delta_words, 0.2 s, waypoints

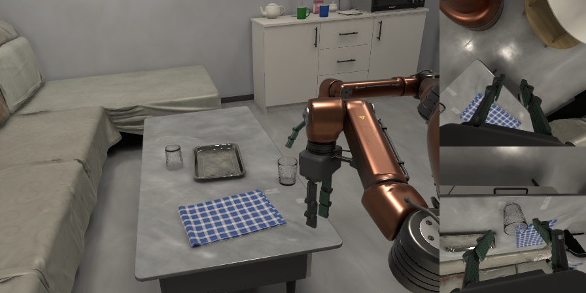R 263 657 1291, -51 82 -25, 45 0 -89, 101. L 209 570 757, 0 100 0, -72 0 -70, 42. Camera 786, -3 43 90, 100 7 0

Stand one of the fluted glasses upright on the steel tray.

R left 23 down 35 near 15 tipaway 0 L right 0
